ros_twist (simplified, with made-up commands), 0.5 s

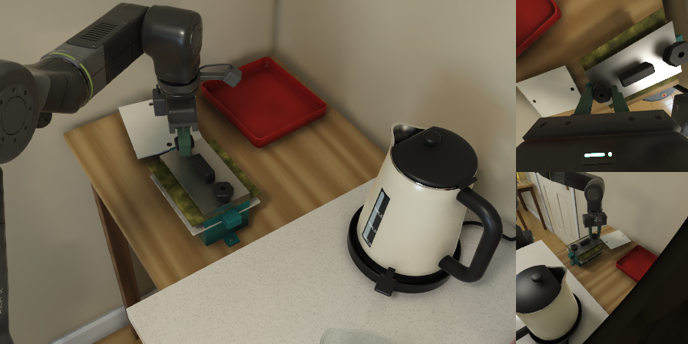R 520 -375 116, 0 0 -100, -99 13 0, 33. Camera -223 -273 838, 65 -21 -73, -28 -96 3

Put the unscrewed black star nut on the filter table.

twist: {linear: {x: 0.000, y: 0.000, z: 0.009}, angular: {x: 0.00, y: 0.00, z: 1.57}}
gripper: {position: 0.025}
